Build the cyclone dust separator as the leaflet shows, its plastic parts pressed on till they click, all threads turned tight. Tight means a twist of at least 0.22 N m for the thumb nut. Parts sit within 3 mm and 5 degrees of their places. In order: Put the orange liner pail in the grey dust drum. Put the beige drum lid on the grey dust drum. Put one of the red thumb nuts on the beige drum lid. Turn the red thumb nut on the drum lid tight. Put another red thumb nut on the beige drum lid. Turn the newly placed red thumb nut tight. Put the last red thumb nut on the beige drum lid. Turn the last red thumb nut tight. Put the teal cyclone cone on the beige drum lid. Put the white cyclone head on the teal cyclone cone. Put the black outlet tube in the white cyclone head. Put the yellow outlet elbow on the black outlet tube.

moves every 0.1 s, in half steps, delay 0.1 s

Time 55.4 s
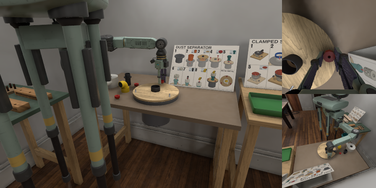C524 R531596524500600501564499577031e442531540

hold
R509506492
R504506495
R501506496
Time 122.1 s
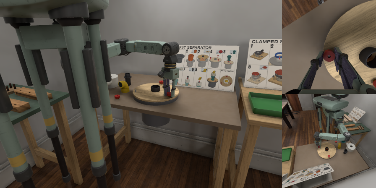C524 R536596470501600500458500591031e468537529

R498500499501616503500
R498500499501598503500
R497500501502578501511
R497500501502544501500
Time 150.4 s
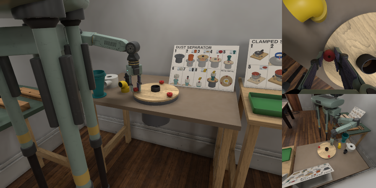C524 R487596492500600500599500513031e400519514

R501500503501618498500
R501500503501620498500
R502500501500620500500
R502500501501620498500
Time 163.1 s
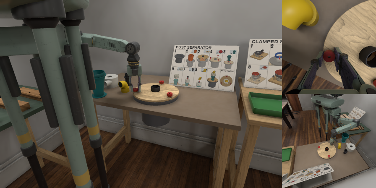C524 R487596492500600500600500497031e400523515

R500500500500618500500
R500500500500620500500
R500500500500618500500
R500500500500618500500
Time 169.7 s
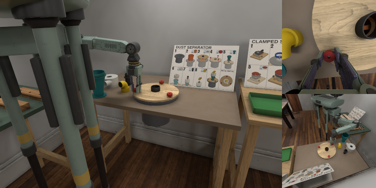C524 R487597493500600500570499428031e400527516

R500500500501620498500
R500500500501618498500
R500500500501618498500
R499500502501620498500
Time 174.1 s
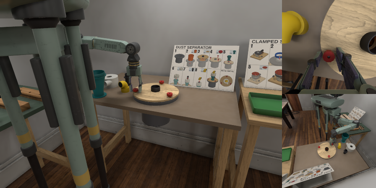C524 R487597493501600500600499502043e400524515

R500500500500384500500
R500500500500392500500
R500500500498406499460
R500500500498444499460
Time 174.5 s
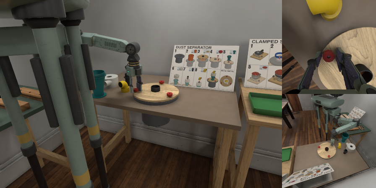C524 R487597492501600500568499573043e400518514

R500500500500480500460
R500500500500496500462
R502500501500500500500
hold
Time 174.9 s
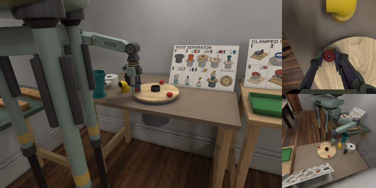C524 R487597492501600500561500579031e400518514

hold
hold
hold
hold
R502500501500534500500
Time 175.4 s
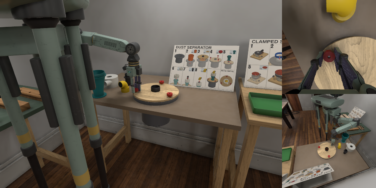C524 R487597492501600500561500579031e400518514

R502500501500570500500
R502500501500592500500e498526508
R502500501500606500500
R502500501500612500500
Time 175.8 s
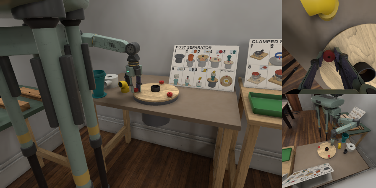C524 R487597492500600500593500538031e400522515

R502500501500612500500
R502500501500612500500
R500500500501614498500
R500500500501614498500
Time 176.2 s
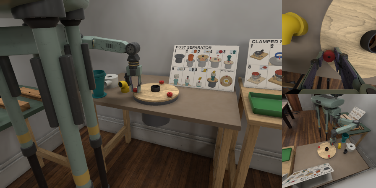C524 R487597492500600500585500447031e400526516

R500500500500612500500
R500500500500612500500e499522504
R500500500500612500500
R500500500500610500500
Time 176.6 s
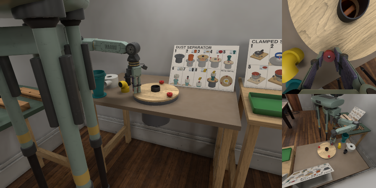C524 R487597492500600500527500404031e400530516

R500500500501610498500
R500500500501612498500
R500500500500612500500
R500500500500612500500
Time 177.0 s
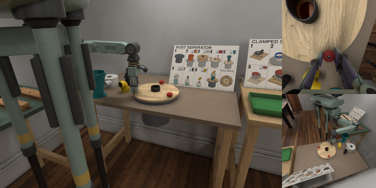C524 R487597492500600500447500415031e400533517

R499500502501610498500
R499500502501612498500e502518501
R499500502503612499500
R499500502501612498500
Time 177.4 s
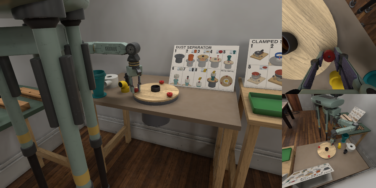C524 R487597492500600499401500483031e400536517

R499500502501608498500
R499500502501598498500
R499500502501584498500
R499500502501574498500
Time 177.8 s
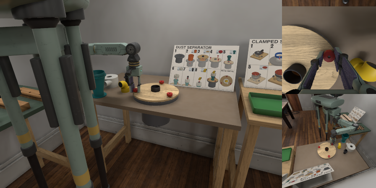C524 R487597492500600500417500556031e400538517

R499500502501564498500
R499500502501554498500
R499500502501546498500
R501500503500540500500
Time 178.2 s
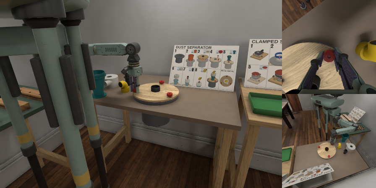C524 R487597492500600500450500587031e400538517

R501500503500534500500
R499500502500520500500e500506500
R499500502500508500500
hold
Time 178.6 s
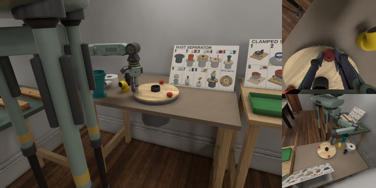C524 R487597492500600500468500595031e400539517

hold
R500500500500500500500
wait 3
R500500500500500500517
hold
hold
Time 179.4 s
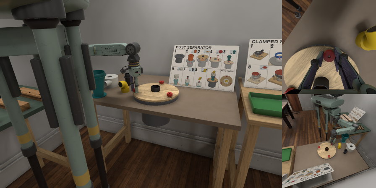C524 R487597492500600500468500595033e400539517

hold
hold
hold
R500494500
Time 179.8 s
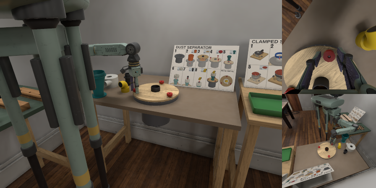C524 R487597492500600500468500595048e400539517

R499476502500502500500
R499452502500500500508
R500426500500496500500
R494408500500492500520
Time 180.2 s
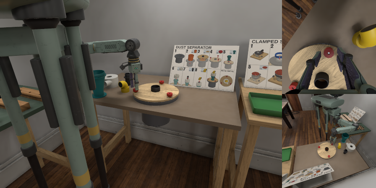C524 R487587493500600500468500595051e400534517

R477400505500488500500
R453410510500486500521
R426436516500488500500e419448478
R405454520499488502514e396454471
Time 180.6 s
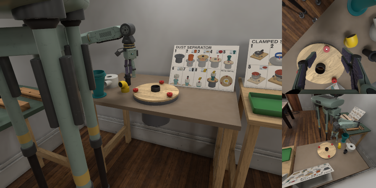C524 R477569495501600500459500591079e390523514

R397464522499488502500e395480469
R394468523499490502517e396496465
R394470523499490502500e398500459
R397468522499490502515e397492448
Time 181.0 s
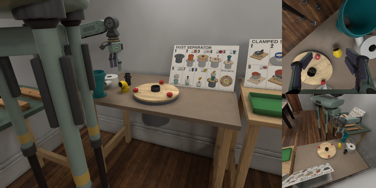C524 R455561499501600501452500588099e367521506

R394468523499488502500e402490439
R397472522499488502517e410490434
R398480522499490502500e416500433
R415500517499492502500e431502438
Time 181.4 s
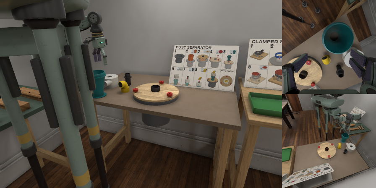C524 R432555504501600501445500583119e346519492

R448534511499494502500e454512460
R480556504e479524487
R495550503e492524499
R499530502e497512501
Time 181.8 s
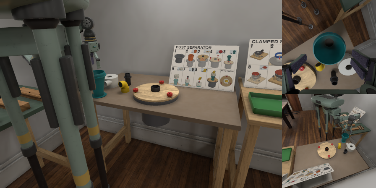C524 R425564506500600500443500582119e339524487

R500512500
R501504498
hold
hold
R499510502
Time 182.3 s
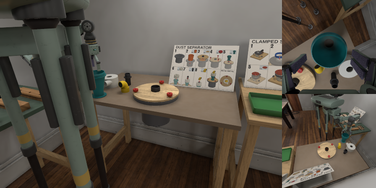C524 R425565506500600500443500582119e339524487

R497522501498500499500
R497532501
R500536500
R500528500
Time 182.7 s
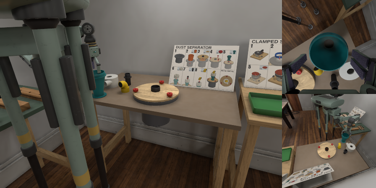C524 R425571506500600499443501582119e338528487

R500520500
R500510500
hold
hold
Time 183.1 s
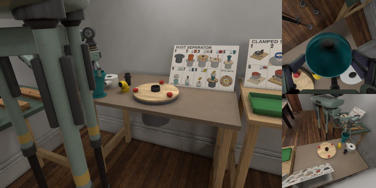C524 R425574506500600500443501582119e338529487

R500500500500500500460
R500500500500500500460
R500500500500500500460
R500500500500500500460
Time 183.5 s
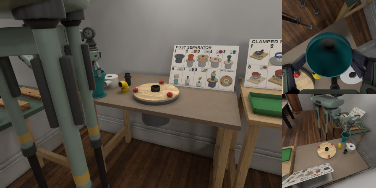C524 R425574506500600500443501582115e338529487

R500500500500500500490
R500500500500500500490
R500500500500500500490
hold
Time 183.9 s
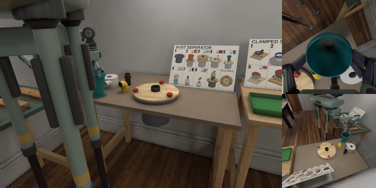C524 R425574506500600500443501582114e338529487

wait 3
R500484500
R500462500
R500432500
R502412501
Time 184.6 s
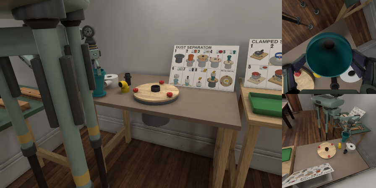C524 R425569506500600500443501582114e339525487

R507400498
R520402498e530438505
R547420496
R578446491
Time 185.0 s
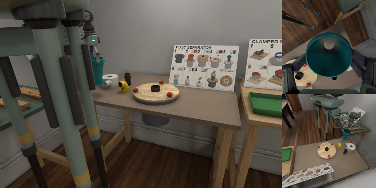C524 R428548506500600500443501582114e346513489

R600474490
R606498490
R604508489e587468536
R606510490e595488543
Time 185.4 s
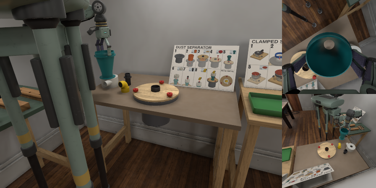C524 R449543503499600499443500582114e365504498

R609510488e604508550
R606510490
R606510490
R606510490
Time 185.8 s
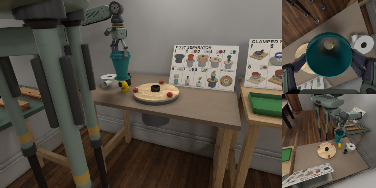C524 R473545501500600499443501582114e388504506

R606510490e608520522
R606510490e610528518
R606512490
R606512490
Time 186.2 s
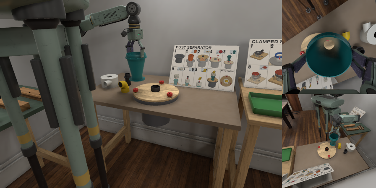C524 R496547498500600499443501582114e412507509

R600512490
R588514492
R558528495501502498500
R525540500
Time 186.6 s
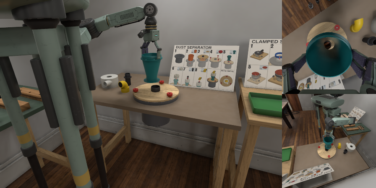C524 R517550495500600499443501582114e430509506

R508538502
R502528501
hold
hold
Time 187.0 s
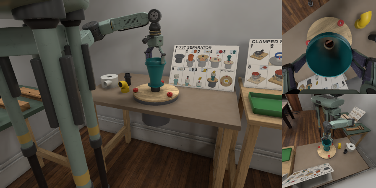C524 R519557496500600499443501582114e430512507

hold
R499502502
R497506501
R498510499
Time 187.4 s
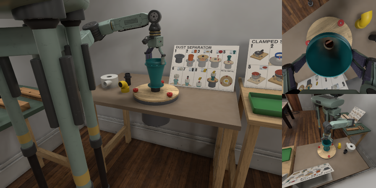C524 R519558496500600499443501582114e430512508

R498510499
R500510500
R500510500
R500506500
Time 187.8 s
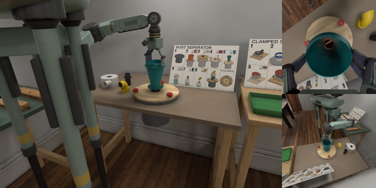C524 R518560496500600499443501582114e430513508

hold
hold
R500514500502498501500
R501526498
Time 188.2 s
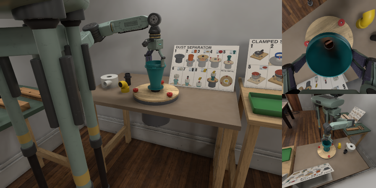C524 R518561496500600500443501582114e430513508

R503524499
R500516500
R500514500
R500512500
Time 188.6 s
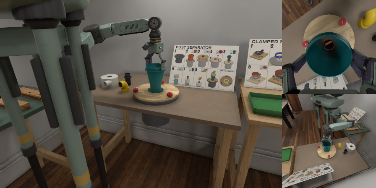C524 R519566495500600500443500582114e430515509

R500518500
R501522503
R501522503
hold
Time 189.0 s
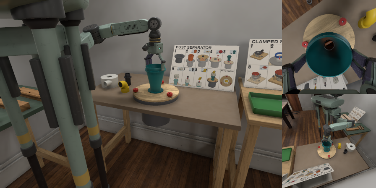C524 R518566495500600501443500582114e429516509

R502512501
R502506501
R502502501
R502496501
